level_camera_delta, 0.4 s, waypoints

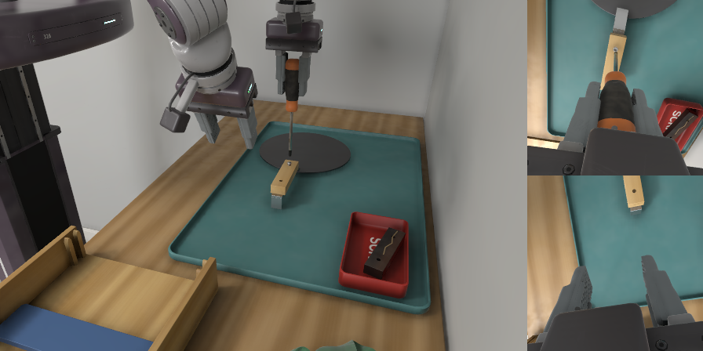R -49 251 573, 14 88 46, 95 1 -30, 52. L 56 232 756, 0 100 0, 96 0 -28, 30. Base. Camera 456, 0 49 87, 100 0 0

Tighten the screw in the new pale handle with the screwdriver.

R500500500 L503499501500404499491 B500500500
